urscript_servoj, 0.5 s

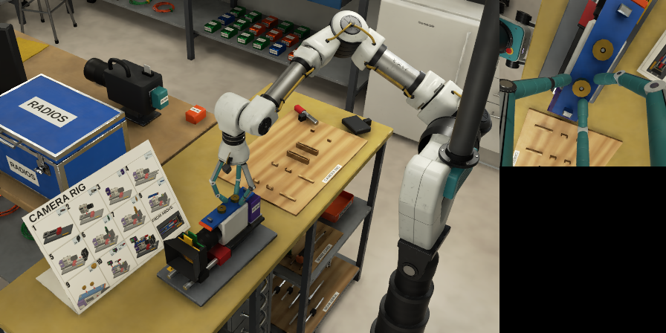R joints 118 -1 -109 94 117 -70 92, 493 170 179, 0 0 -100, 99 -11 0, 35, tips 0 -24 199, 21 12 199, -20 12 200. Torso joints 402. Base. Camera -245 1138 1300, 45 -63 -64, -81 -58 1
servoj([2.0616, -0.0235, -1.9077, 1.6473, 2.0445, -1.2250, 1.6136])
rq_move(204)
set_thumb([0.000, -0.024, 0.199])
set_index([0.021, 0.012, 0.199])
set_middle([-0.020, 0.012, 0.200])
set_torso([0.402])
set_base([0.000, 0.000, 0.0000])

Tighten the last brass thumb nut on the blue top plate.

servoj([2.0660, -0.0308, -1.9063, 1.6480, 2.0443, -1.2289, 1.6213])
rq_move(245)
set_thumb([0.000, -0.015, 0.199])
set_index([0.012, 0.007, 0.199])
set_middle([-0.014, 0.008, 0.199])
set_base([0.000, 0.000, 0.0003])
